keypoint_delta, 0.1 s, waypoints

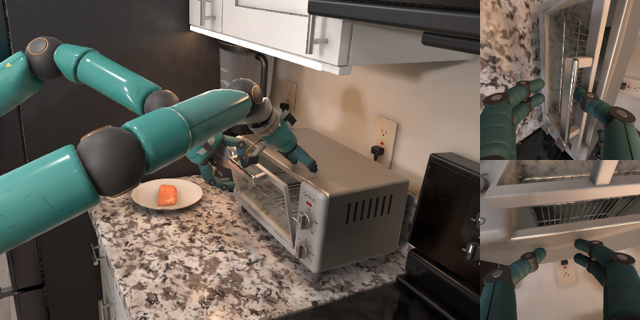R 150 356 921, 59 67 45, -50 -14 86, 39, tips 0 -29 145, 12 28 146, -12 27 146. L 6 408 972, 65 69 31, 63 -72 30, 39, tips 0 27 145, 12 -29 146, -12 -29 146. Camera 587, 1 36 93, 100 -4 0

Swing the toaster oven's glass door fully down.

R504514502501504494496503502t500496501i500500501m500501500 L503500501502497502497503499t500503500i500499500m500499500
